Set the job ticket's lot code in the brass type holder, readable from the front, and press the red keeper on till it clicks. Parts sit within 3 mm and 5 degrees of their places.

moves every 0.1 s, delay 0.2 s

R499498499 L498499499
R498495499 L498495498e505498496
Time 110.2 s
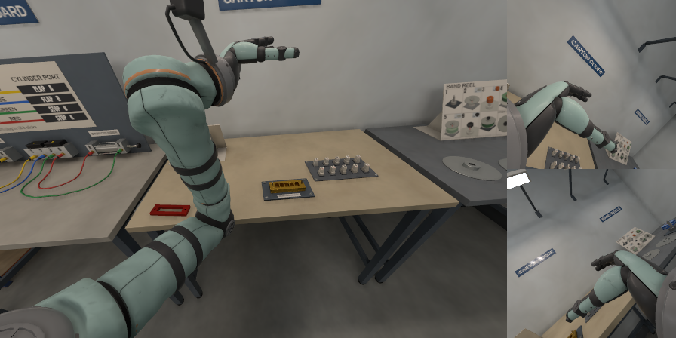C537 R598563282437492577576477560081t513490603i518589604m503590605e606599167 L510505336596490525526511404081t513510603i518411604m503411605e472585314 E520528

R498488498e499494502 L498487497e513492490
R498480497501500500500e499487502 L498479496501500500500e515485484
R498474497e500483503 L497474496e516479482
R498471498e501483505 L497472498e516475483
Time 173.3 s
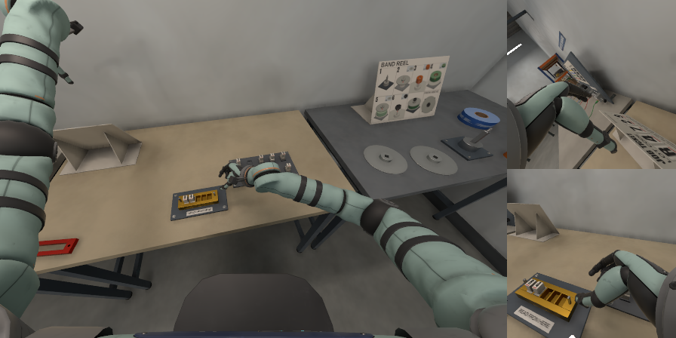C551 R475623338432572488480497598025t512513604i513566605m505537562e577600292 L356553379471594519595531494081t513510603i518411604m503411605e402551302 E500547

R548498520e534474501
R548498519e531474499
R548499519499500500500
R548499519
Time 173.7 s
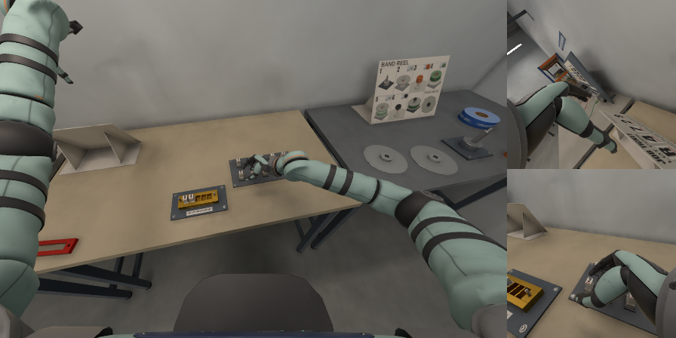C551 R496623347432572487479498598025t512513604i513566605m505537562e593591292 L356552379471594519595531494081t513510603i518411604m503411605e402551302 E500547

R548498520
R548499520
R547499519499500499500
R545499518
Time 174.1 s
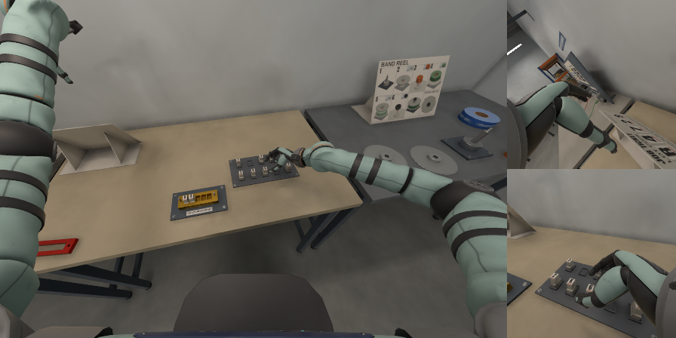C551 R518623356432572487480499598025t512513604i513566605m505537562e605579290 L356552379471594519595531494081t513510603i518411604m503411605e402551302 E500547

R542500516
R535504513
R527507510
R516510506
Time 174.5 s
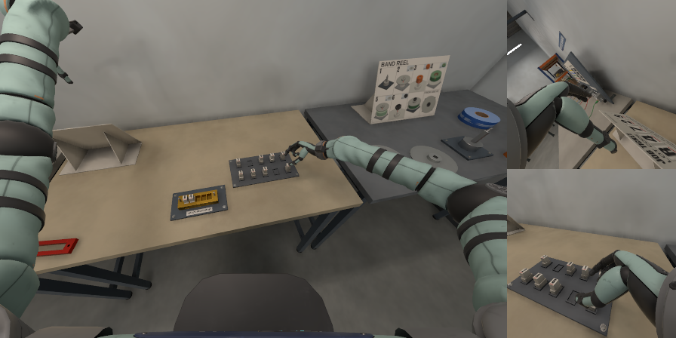C551 R537624365432572486480500598025t512513604i513566605m505537562e610577287 L356552379471594519595531494081t513510603i518411604m503411605e402551302 E500547

R507511502500500500500
R502509500
R500506499
hold
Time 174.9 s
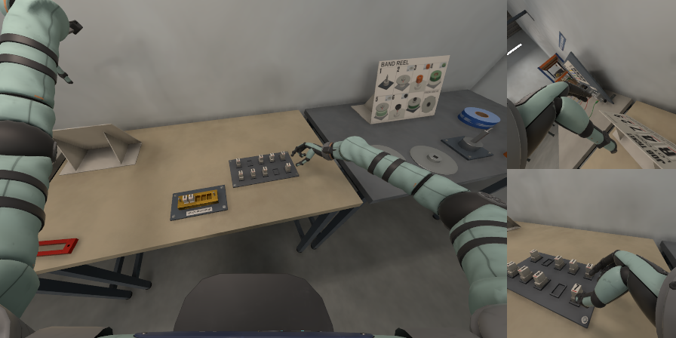C551 R543629367432572486479500598025t512513604i513566605m505537562e609581285 L356552379471594519595531494081t513510603i518411604m503411605e402551302 E500547

hold
hold
R496503498t500505500i500495500
R492507497
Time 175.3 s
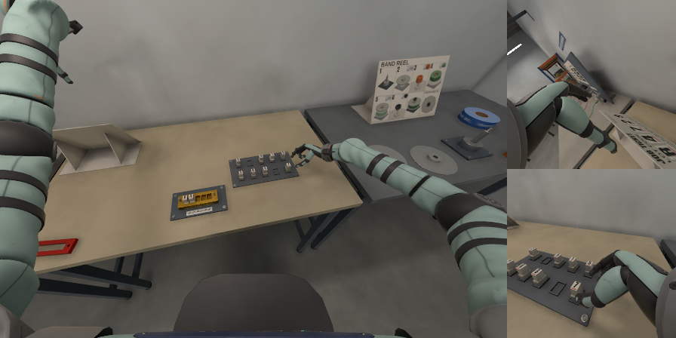C551 R543630367432572486479500598025t512513604i513566605m505537562e608583285 L356552379471594519595531494081t513510603i518411604m503411605e402551302 E500547

R491509497t500505500
R491509497t500504500i500496500
R492507497t500504500i500496500
R495504497t500504500i500496500
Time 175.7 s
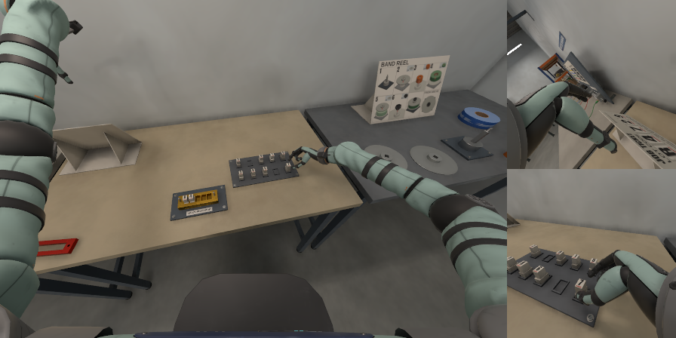C551 R540633367432572486479500598019t513517604i513561605m505537562e606584286 L356552379471594519595531494081t513510603i518411604m503411605e402551302 E500547

Rt500504500i500496500
Rt500504500i500496500
Rt500504500i500496500
Rt500504500i500496500
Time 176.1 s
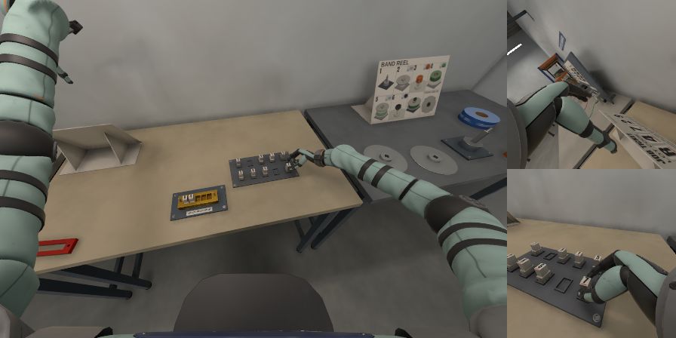C551 R538636366432572486479500598012t513522605i513557605m505537562e605586286 L356552379471594519595531494081t513510603i518411604m503411605e402551302 E500547

Rt500505500i500495500
R500497499t500501500i500499500
R500489499t500504499i500496499
R499479498t501508497i502492497m500500497
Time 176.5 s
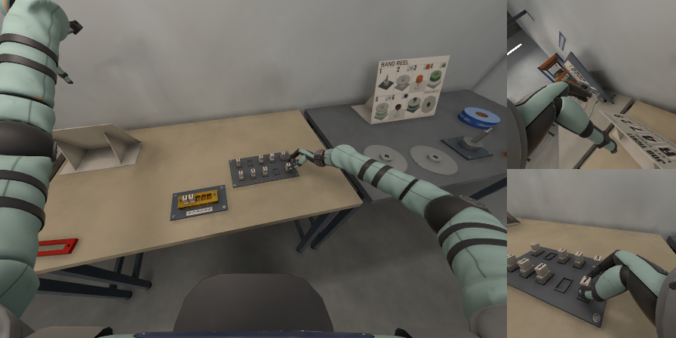C551 R538636366432572486479500598007t513525605i513553606m505537562e605586286 L356552379471594519595531494081t513510603i518411604m503411605e402551302 E500547

R498472497t501511496i502489496
R494469496
R483474492t501511497m500500497
R471482487i501490497
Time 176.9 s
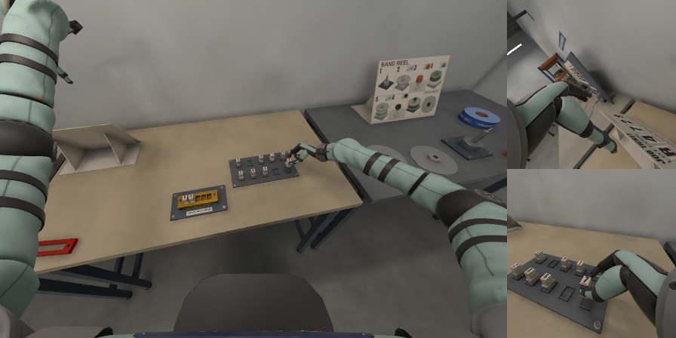C551 R537627366432572486480500598005t513526604i513552605m505537560e608581286 L356552379471594519595531494081t513510603i518411604m503411605e402551302 E500547

R461489482m500500497
R454494479
R451497477m500500497
R450498476
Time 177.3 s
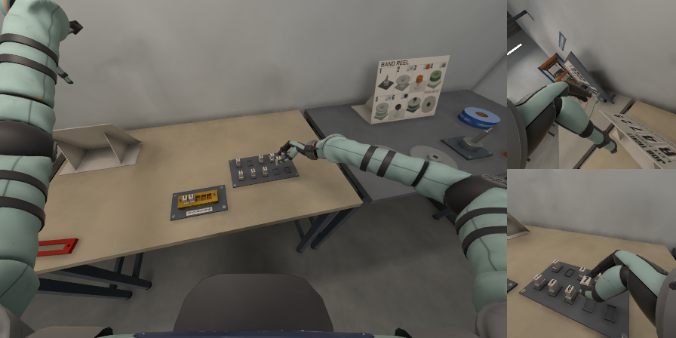C551 R523620360432572486480500598005t513527604i513552605m505537557e608574290 L356552379471594519595531494081t513510603i518411604m503411605e402551302 E500547

R451498477
R451498477m500501498
R451499477
R451498478
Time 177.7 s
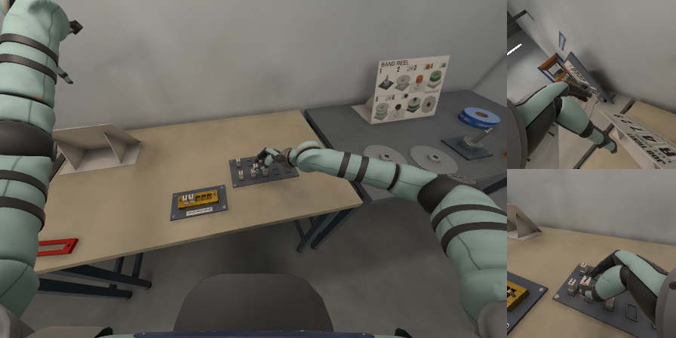C551 R501620350432572486479500598005t513527604i513552605m505537554e600578294 L356552379471594519595531494081t513510603i518411604m503411605e402551302 E500547

R451498478
R451498477
R452499477
R453499478e458512502
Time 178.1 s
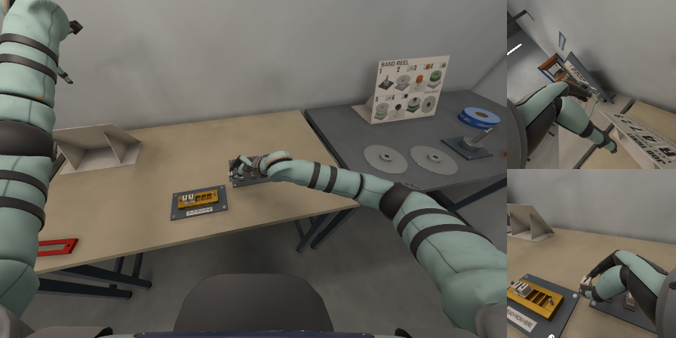C551 R479620341432572486479500598006t513527604i513552605m505538553e585589297 L356552379471594519595531494081t513510603i518411604m503411605e402551302 E500547

R457502479e460509501
R462505481
R472510486
R483515491
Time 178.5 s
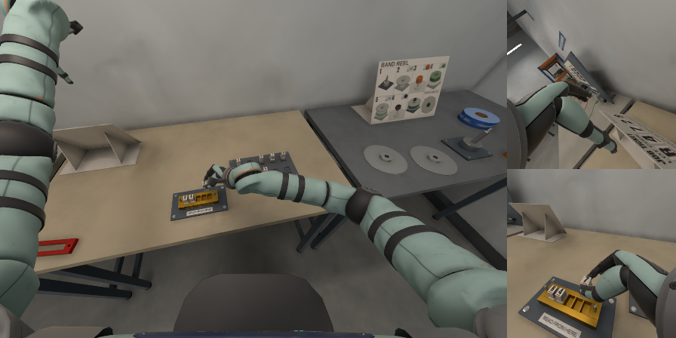C551 R458621332432572486479500598006t513527604i513552605m505538553e567595298 L356553379471594519595531494081t513510603i518411604m503411605e402551302 E500547

R493515495
R499512498
R501506499
hold
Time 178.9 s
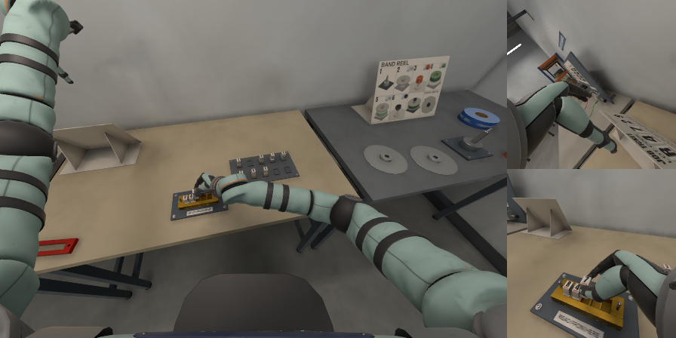C551 R451628329432572486479500598006t513527604i513552605m505538553e559600295 L357552379471594519595531494081t513510603i518411604m503411605e402551302 E500547

hold
hold
R502499498
R502500498502501501500
R502502498
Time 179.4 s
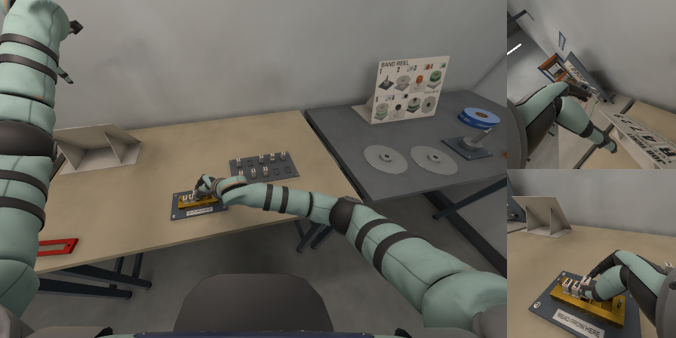C551 R451629329432572486479500598006t513527604i513552605m505538553e558601294 L356552379471594519595531494081t513510603i518411604m503411605e402551302 E500547

R502503498
R501503498
R501503499
R501504499
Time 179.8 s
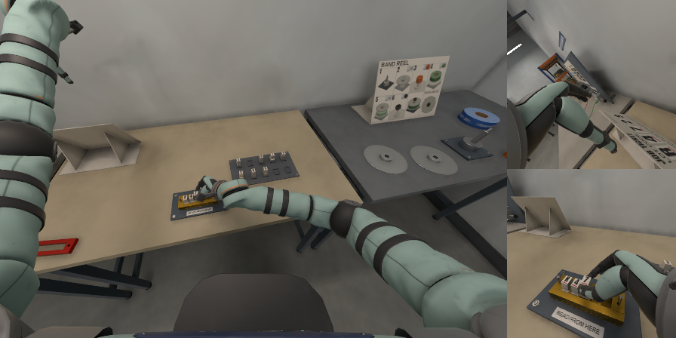C551 R452630329431572488480498598006t513527604i513552605m505538553e559602293 L356552379471594519595531494081t513510603i518411604m503411605e402551302 E500547

R501505499
R501504499
R501503499
R501502499
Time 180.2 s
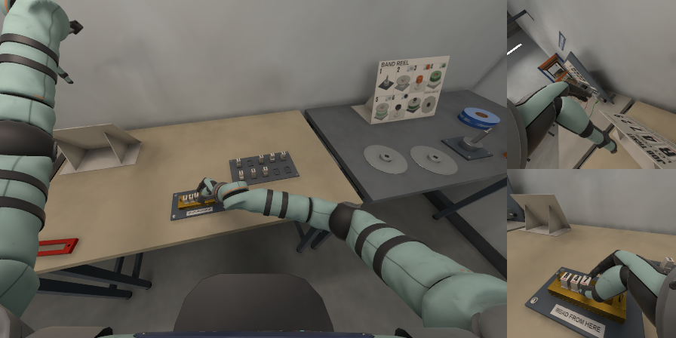C551 R452633329431572488480498598006t513527604i513552605m505538553e559603292 L356552379471594519595531494081t513510603i518411604m503411605e402551302 E500547

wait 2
Rt500509498i501491498
R501500499t500504499i501496499
Rt500499500i500501500
Rt500499500
R501499499t500498500i500502500
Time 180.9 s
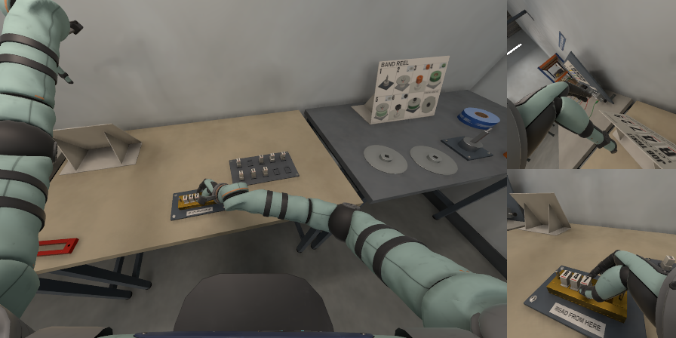C551 R452634329431572488480498598006t513527604i513553605m505538553e558604291 L356552379471594519595531494081t513510603i518411604m503411605e402551302 E500547

R502496499t500498500i500502500
R506489500t500495500i500504500
R511481501t500490500i500510500m500499504e511490508
R517477504t500490500m500498506e516487510
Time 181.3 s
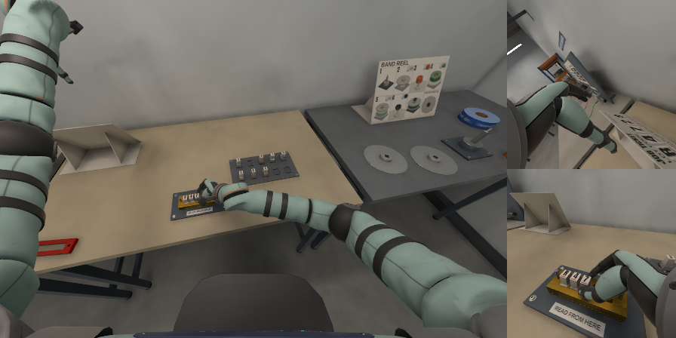C551 R452634329431572488480498598010t513524604i513555605m505538553e559604291 L356553379471594519595531494081t513510603i518411604m503411605e402551302 E500547

R523478510i500507500m500499506e521485510
R532483518m500500505e528483511
R540489525m500501504e533479510
R544494530499499500500e534477508
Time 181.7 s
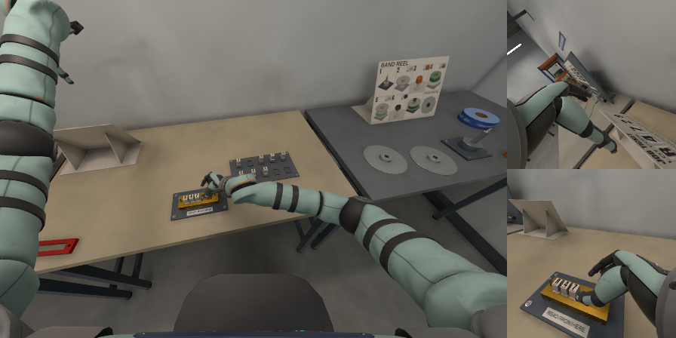C551 R459626331431572488480498598023t513514605i513565605m505536558e566600295 L356553379471594519595531494081t513510603i518411604m503411605e402551302 E500547

R544496531e531475507
R543499530m500500501
R540500529499500500500
R535503525
